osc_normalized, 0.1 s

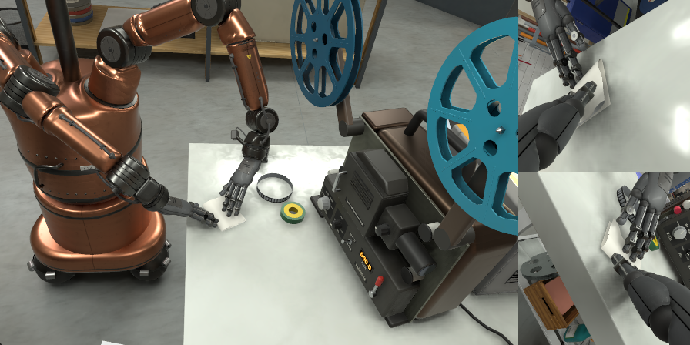R 475 333 753, 13 1 -99, -18 98 -1, 26, tips 47 87 62, 23 121 81, 4 130 84, -14 122 81. L 366 501 756, 5 16 -99, -83 56 5, 25, tips 47 -87 63, 23 -121 81, 3 -129 85, -15 -121 82. Camera 1138 371 1579, -72 15 -68, 10 99 11

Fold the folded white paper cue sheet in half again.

[0.000, 0.000, 0.000, 0.000, 0.000, 0.000, 0.38, 0.000, 0.000, 0.000, 0.000, 0.000, 0.000, -0.002, -0.001, 0.007, 0.000, 0.000, 0.000, 0.000, 0.000, 0.000, 0.000, 0.000, 0.000, 0.40, 0.000, 0.000, 0.000, 0.000, 0.000, 0.000, 0.000, 0.000, 0.000, 0.000, 0.000, 0.000]
